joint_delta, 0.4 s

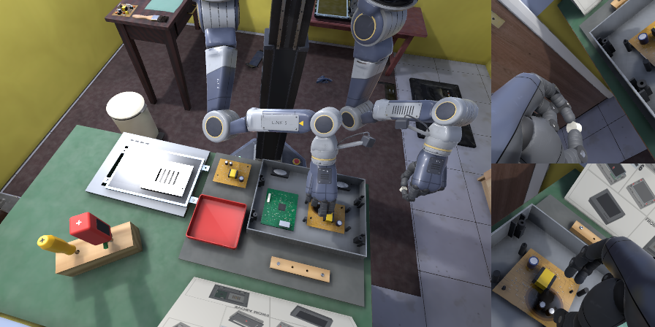R joints -10 46 -58 86 5 -92 71, 474 119 923, 3 13 -99, 100 -3 2, 40, tips 15 19 125, 24 74 125, 6 74 125, -10 40 66, -22 39 60. L joints 39 19 -5 113 27 -101 -31, 429 345 940, 0 0 -100, -99 16 0, 3, tips 18 -34 106, 18 -58 108, 7 -45 63, -11 -44 55, -22 -42 51. Torso joints 601. Base. Camera 760 -86 1576, -52 -3 -86, -8 100 1

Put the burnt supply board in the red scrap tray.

R379603542312521456534501t500499499i500500500m500500500r500500500l500500500 L501501500501498497500497t501494498i501507496m500500500r500500500l501500500 B500500500
